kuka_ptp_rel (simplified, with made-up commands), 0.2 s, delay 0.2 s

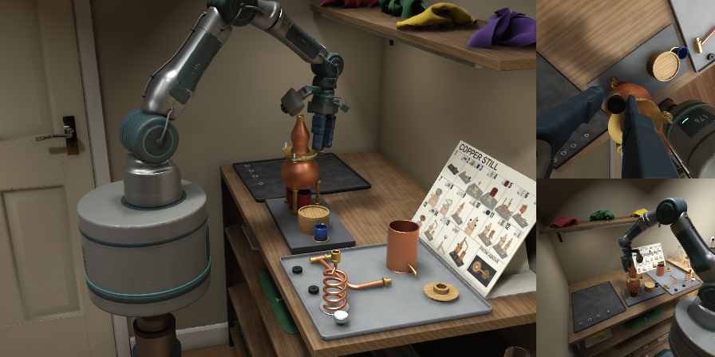R joints -19 35 93 -3 62 -106, 553 164 227, -14 -10 -99, -79 -58 17, 34. Torso joints 272. Base. Camera -52 -1566 825, 23 90 -36, 97 -26 -2

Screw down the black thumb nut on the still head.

PTP_REL {A1 -0.55, A2 -0.73, A3 1.36, A4 -2.46, A5 -2.82, A6 -14.53}
GRIP(33.6)
